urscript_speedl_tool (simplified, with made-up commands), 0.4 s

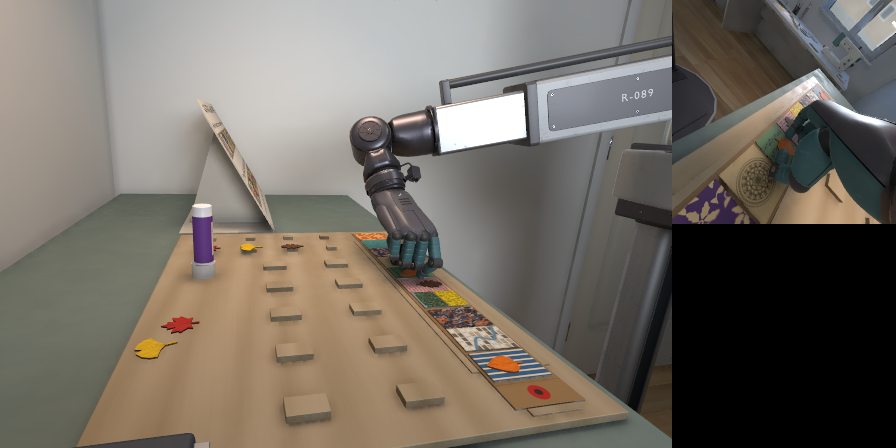R 130 231 575, 1 100 -1, 48 -2 -88, 3, tips 17 32 102, 17 68 105, 7 32 74, -8 29 67, -17 30 59. Base. Camera 1100, 1 26 97, 100 -5 0

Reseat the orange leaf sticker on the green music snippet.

speedl(in_tool([-0.002, 0.000, -0.006, 0.00, 0.00, 0.00]), a=5)
rq_move(253)
set_thumb([0.000, 0.000, 0.000])
set_index([0.000, 0.000, 0.000])
set_middle([0.000, 0.000, 0.000])
set_ring([0.001, 0.001, -0.003])
set_little([0.000, 0.000, 0.000])
set_base([0.000, 0.000, 0.000])
